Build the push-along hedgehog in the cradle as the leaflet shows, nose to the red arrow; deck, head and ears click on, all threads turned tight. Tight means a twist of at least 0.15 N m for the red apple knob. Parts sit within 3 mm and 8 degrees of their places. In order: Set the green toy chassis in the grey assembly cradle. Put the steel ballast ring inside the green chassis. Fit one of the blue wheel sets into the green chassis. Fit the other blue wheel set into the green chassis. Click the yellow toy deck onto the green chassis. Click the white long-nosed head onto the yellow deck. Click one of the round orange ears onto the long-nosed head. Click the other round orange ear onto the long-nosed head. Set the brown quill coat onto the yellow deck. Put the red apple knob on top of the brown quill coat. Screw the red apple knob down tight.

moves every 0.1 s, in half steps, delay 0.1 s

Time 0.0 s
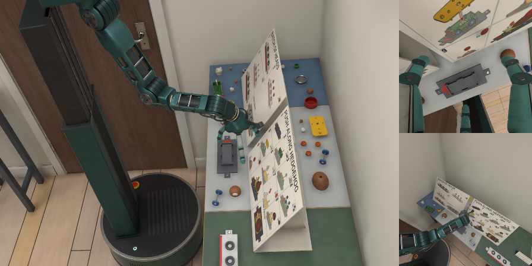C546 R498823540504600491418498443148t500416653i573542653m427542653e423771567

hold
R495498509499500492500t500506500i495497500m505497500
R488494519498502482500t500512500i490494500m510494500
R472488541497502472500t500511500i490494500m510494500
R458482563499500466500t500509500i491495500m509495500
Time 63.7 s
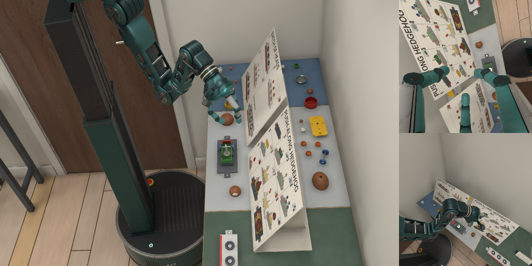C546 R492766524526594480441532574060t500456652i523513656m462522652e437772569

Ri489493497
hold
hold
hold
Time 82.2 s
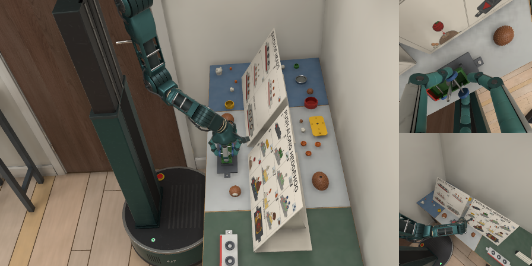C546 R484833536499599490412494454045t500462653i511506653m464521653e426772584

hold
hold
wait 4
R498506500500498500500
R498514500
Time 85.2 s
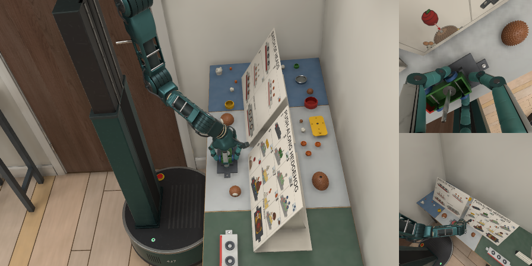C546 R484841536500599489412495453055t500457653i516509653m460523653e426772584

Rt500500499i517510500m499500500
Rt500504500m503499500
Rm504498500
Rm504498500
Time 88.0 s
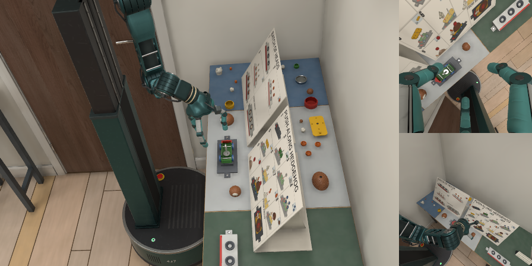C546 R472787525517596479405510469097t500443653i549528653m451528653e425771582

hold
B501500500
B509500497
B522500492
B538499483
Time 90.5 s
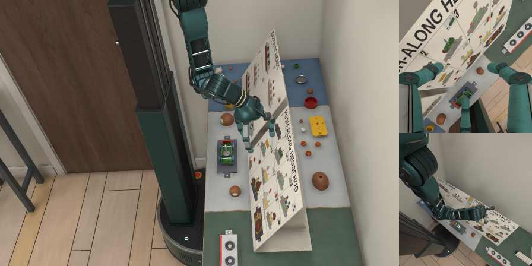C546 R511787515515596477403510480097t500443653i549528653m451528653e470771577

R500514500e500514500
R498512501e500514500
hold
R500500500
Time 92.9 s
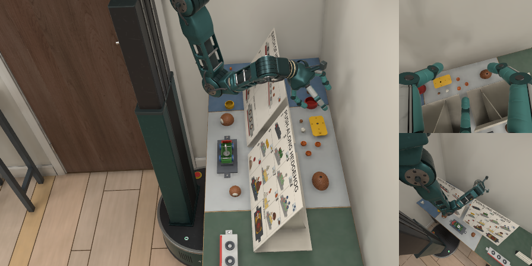C546 R569776545555582484437527427097t500443653i549528653m451528653e482771573

R518574545486456522500
R513586550482446527500
R511592562480436528500
R511592573480432528500
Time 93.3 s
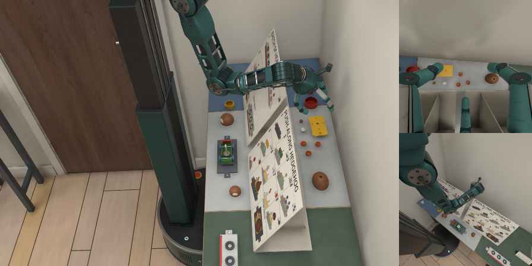C546 R572793555545589491463509408097t500443653i549528653m451528653e486771573

R516584577480432522500
R520574576483436517500
R519568565488446513500
R515566556491458512500
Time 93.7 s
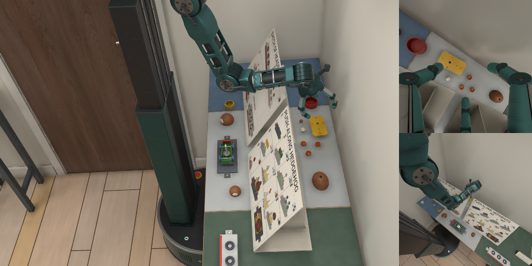C546 R575810571534594497509493401097t500443653i549528653m451528653e494769574

R510562547494466513500
R504556543495472515500
R501546540495474515500
R499534539494476513500
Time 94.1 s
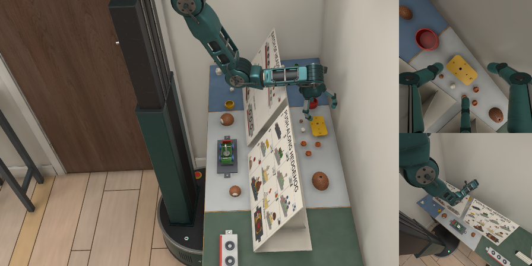C546 R577823580525597499533491406097t500443653i549528653m451528653e502766576

R498516524496484508500
R499504509
hold
hold
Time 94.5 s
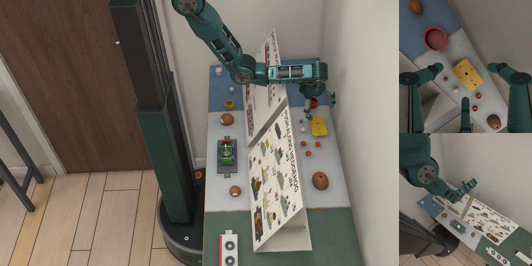C546 R576826585521598499542490410097t500443653i549528653m451528653e506764578

hold
hold
hold
R500504500
R500514500e502512499
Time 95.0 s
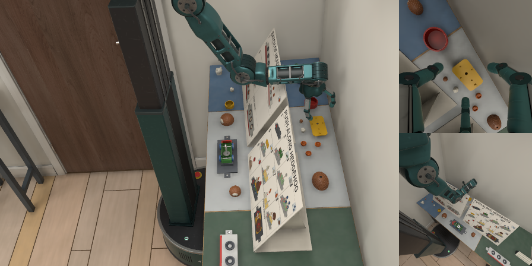C546 R576826584521598499542490410097t500443653i549528653m451528653e506764578

R500520500e502520499
R500516500e502520499
hold
hold
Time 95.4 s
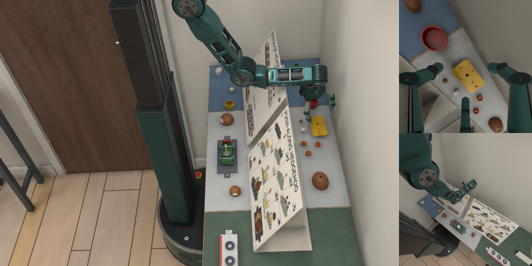C546 R576829584521598499542490410097t500443653i549528653m451528653e507767578

hold
Ri501501500
hold
R500504494500498506500
R496510482499496515500
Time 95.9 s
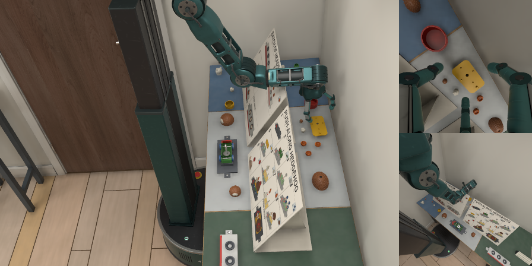C546 R576829584521598499542490410097t500443653i549528653m451528653e507767578

R494518472499494522500
R493526467500494525500
R493536467502494523500
R493544475502494516500
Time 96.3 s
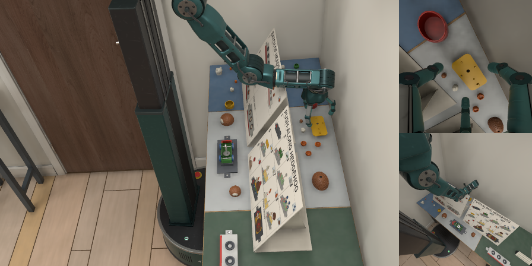C546 R575833580507600499546496411098t500443653i550529653m451528653e515762575

R493546486
R495540493
R497530499
hold
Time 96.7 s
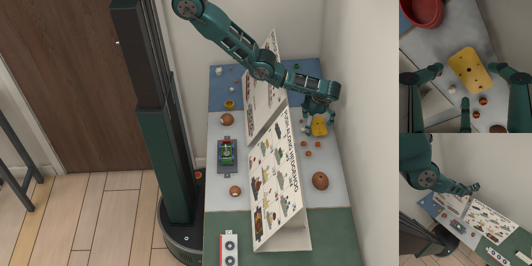C546 R573842576500600500548500412098t500443653i550529653m451528653e524755572

hold
hold
R500500500
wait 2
Rt500503500i498499500m502499500
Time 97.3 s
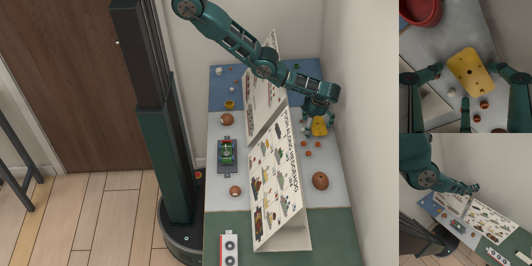C546 R574844576500600500548500412098t500443653i550529653m451528653e526753572

Rt500508500i493496500m507496500
Rt500511500i490494500m510494500
Rt500511500i490494500m510494500
Rt500511500i490494500m510494500
Rt500501499i497498499m503498499
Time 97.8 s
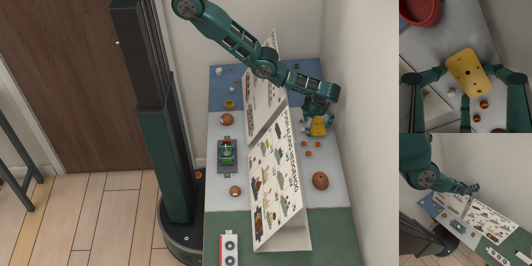C546 R574844576500600500548500412079t500453653i542524653m459524653e526753572

Rt500503499i491495498m506497498
Rt500505499i486492497m509495498
Rt500506499i488493498m509495498
R500496500
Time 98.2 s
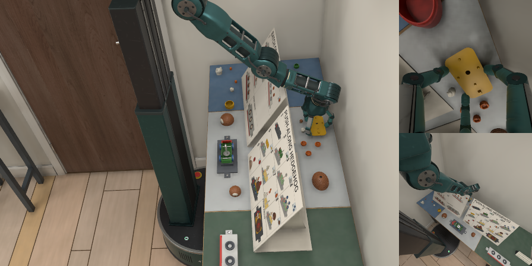C546 R574844576500600500548500412074t500456652i542524652m462522652e526753572

R500492500t500505499
R500486500
R498482501
R500480500
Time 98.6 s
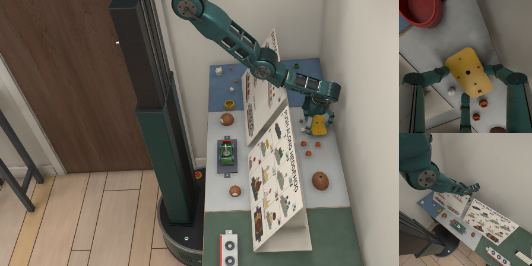C546 R574842576500600500548500412073t500457652i542524652m463521652e524755572

R500480500
R500486500
hold
hold
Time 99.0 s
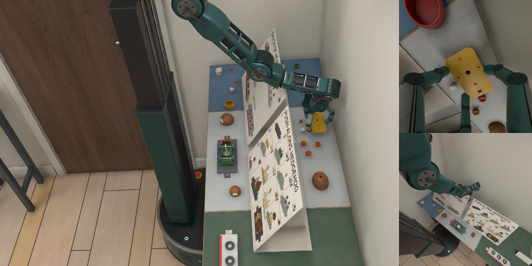C546 R573838576500600500548500412073t500457652i542524652m463521652e521757572

hold
hold
R500480500499502498500
R499462498499506496500
R499448498497516491500
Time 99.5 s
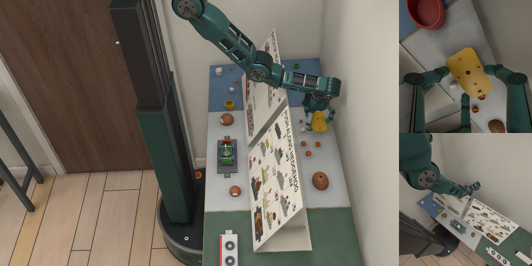C546 R574836576501600500547499412073t500457652i542524652m463521652e521758573

R499442496495528487500
R499430490495538480500
R500420481496544476500
R499410466497548473500
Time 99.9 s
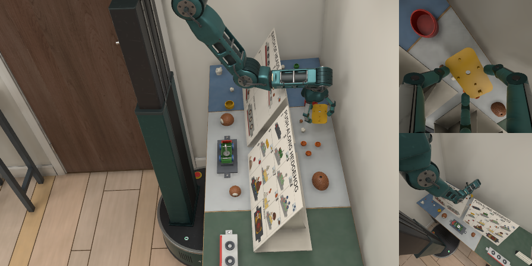C546 R574823574512599495528492404073t500457652i542524652m463521652e510765574

R497406455496546472500
R495408443494542472500
R494412434493538475500
R490424419495538480500
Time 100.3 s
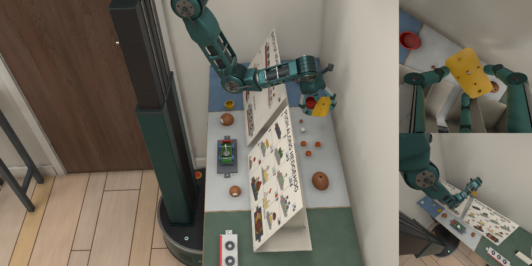C546 R574803564528595486495487401073t500457652i542524652m463521652e499770574

R490436406497542486500
R490442400501548491500
R489442396504556492500
R483440391506560494500
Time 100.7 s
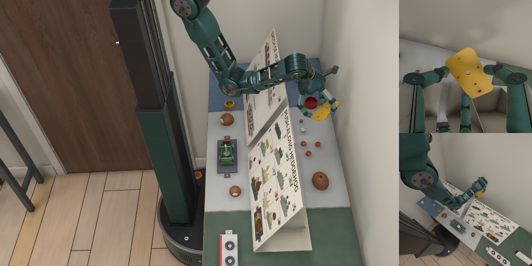C546 R572790545531592476463489408073t500457652i542524652m463521652e497770569

R478440389506564494500
R470440390507564495500
R462442391506564494500
R453448389506562492500
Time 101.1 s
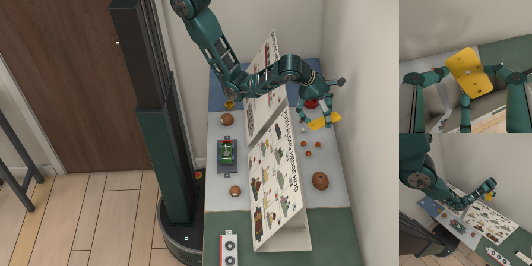C546 R566777522522593469426496433073t500457652i542524652m463521652e500767560

R443456393504560492500
R431472399501550491500
R423488408500540489500
R413504414500532489500
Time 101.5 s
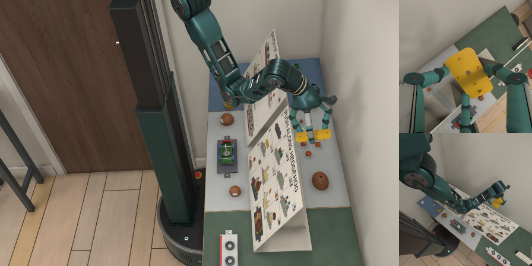C546 R554770500515592465406503467073t500457652i542524652m463521652e499764550

R406514421499526490500
R400526427496520489500
R398536432496512489500
R398550440493498492500
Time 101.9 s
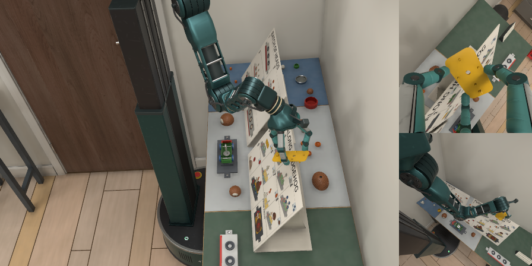C546 R534774483517591462402511483073t500457652i542524652m463521652e487766547

R402564450489482498500
R404574455483468506500
R405580459479458514500
R404584462476452521500
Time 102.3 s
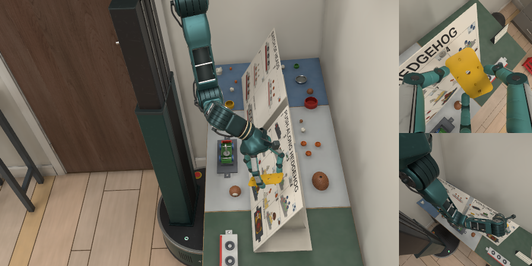C546 R514787473523587457406509468073t500457652i542524652m463521652e475769549

R407584465473446526500
R419576469473440533500
R432568475476436540500
R446560479477434544500
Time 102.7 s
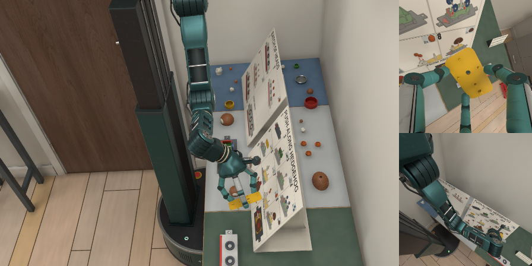C546 R496804466525584451427484434073t500457652i542524652m463521652e469768547

R455554482480434545500
R468542486484434546500
R480532490487434547500
R489524493491434546500
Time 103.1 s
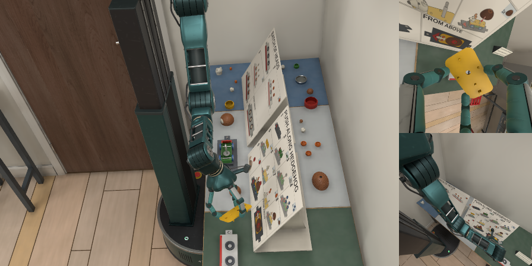C546 R487814462522584451473457414073t500457652i542524652m463521652e469766542

R497520497493432547500
R503512497494432544500
R511508500496430542500
R519496506495430540500
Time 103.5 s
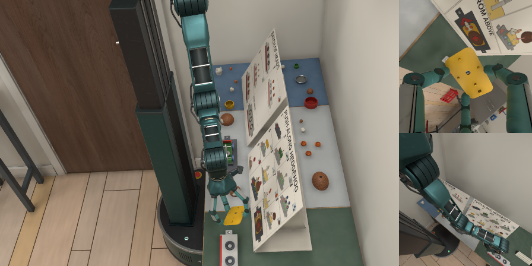C546 R486818461518588456530453417073t500457652i542524652m463521652e473763538

R528486513494428538500
R533472522494428536500
R537464532493428534500
R538460542492426532500
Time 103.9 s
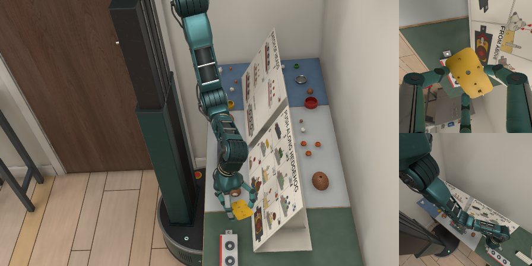C546 R492814465515591461578465448073t500457652i542524652m463521652e479764540

R536460547492426532500
R532462550492426530500
R531464553492426530500
R528464556494424530500
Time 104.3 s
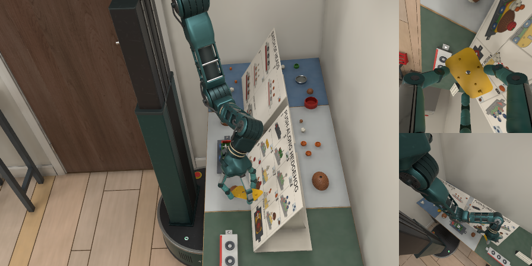C546 R499806475515592464599483498073t500457652i542524652m463521652e482769551

R526466557494424530500
R524468557495424529500
R524468557495424527500
R524468557494424525500
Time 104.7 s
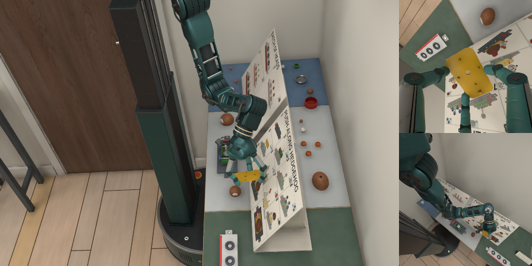C546 R504799486514594467587505550073t500457652i542524652m463521652e480773563

R524470557494424525500
R525472559495422523500
R523472560495424521500
R522476556496430518500
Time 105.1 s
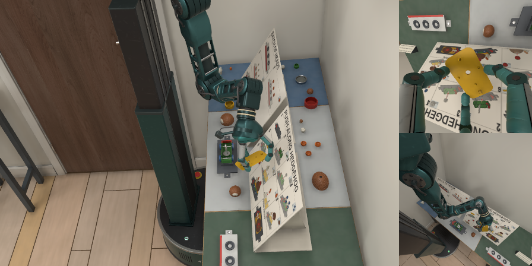C546 R510793499514595471545520587073t500457652i542524652m463521652e475775574

R519480548497440516500
R520484544498450511500
R518488538499460509500
R511492524499476504500
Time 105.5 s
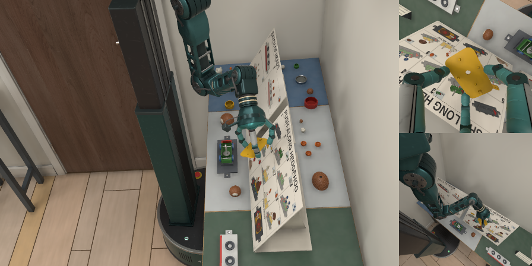C546 R514789509515595474505525597073t500457652i542524652m463521652e471776581

R503496509
hold
hold
B499500500
B492500502
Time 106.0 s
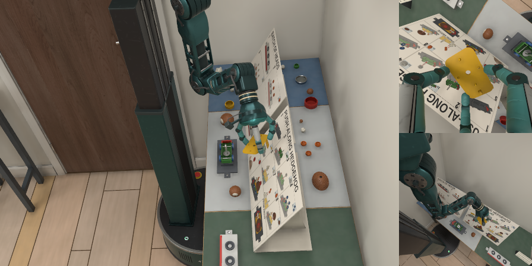C546 R514788511515596475497525597073t500457652i542524652m463521652e469776582

B479500506
B463500511
B451499514
B442499517
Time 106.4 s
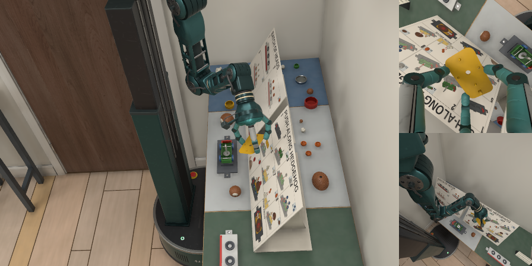C546 R509789513515596476496525597073t500457652i542524652m463521652e462776583

B439499517
B440499516
B446499515
B455499512
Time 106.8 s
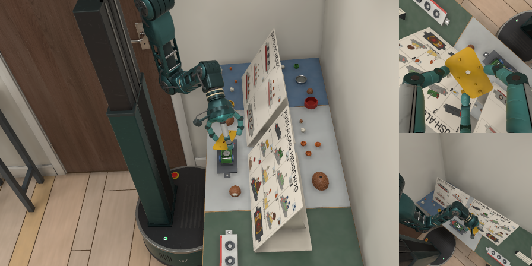C546 R486788519517596476492525596073t500457652i542524652m463521652e438776587

B469500508
B485500504
R508502500500500502500
hold
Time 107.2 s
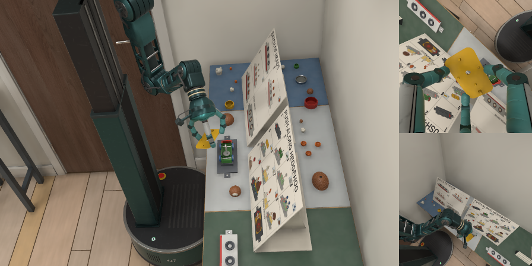C546 R474788521518596477489525596073t500457652i542524652m463521652e424776588

hold
hold
hold
R500506515500496500500
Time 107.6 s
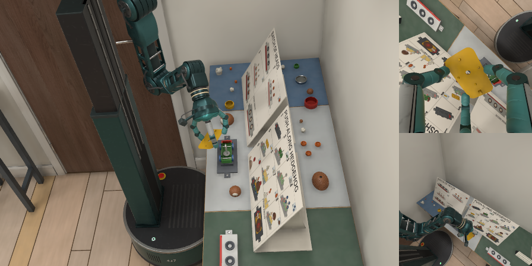C546 R476788521517596477489525596073t500457652i542524652m463521652e425776588

R514518530502490501500
R529530540503484503500
R540538544503480503500
R548550552503476503500
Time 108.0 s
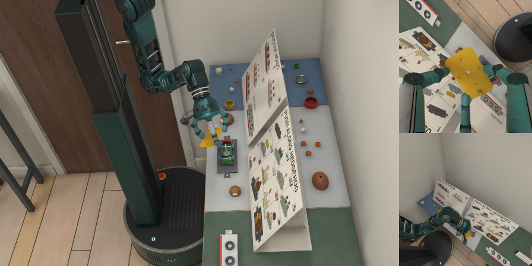C546 R478791526517596479483524596073t500457652i542524652m463521652e422776590

R552558557505472503500
R547562556505474505500
R539562548508478506500
R533562539513482517500
